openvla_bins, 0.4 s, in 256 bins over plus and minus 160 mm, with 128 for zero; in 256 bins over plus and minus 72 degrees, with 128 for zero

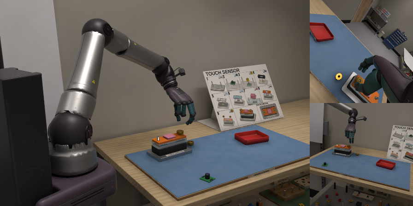R 115 66 1407, 2 96 28, 70 19 -69, 37, tips 15 21 124, 24 73 125, 7 73 125, -10 40 66, -21 39 60. Base. Camera 571, -1 -96 -26

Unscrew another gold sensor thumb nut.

121 136 122 129 194 146 99 128 128 128 128 128 128 128 128 128 128 128 128 128 128 128 128 128 128
